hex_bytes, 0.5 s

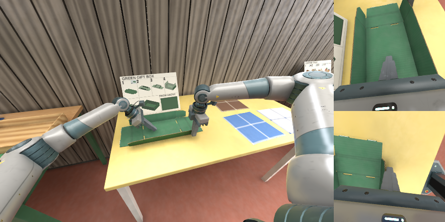R 157 484 455, -1 100 1, 24 1 -97, 0. L -81 500 513, 58 80 14, 23 1 -97, 0. Base. Head -17 35. Camera 519, 0 58 82, 100 0 0

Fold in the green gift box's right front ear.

811787807800800800FFF800800800800800800FFF800800800800800
